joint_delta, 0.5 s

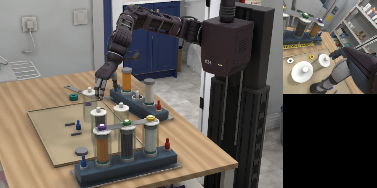R joints 111 24 -117 70 90 -51 43, 657 -98 189, 0 0 -100, 99 12 0, 81, tips 13 -7 104, 20 86 105, 5 86 105, -8 34 55, -18 34 49. Torso joints 668. Base. Camera 1748 1074 847, -68 -63 -38, -68 73 1

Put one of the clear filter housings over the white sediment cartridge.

R498498501496502500498500t500500500i500500500m500500500r500500500l500500500 B518502500
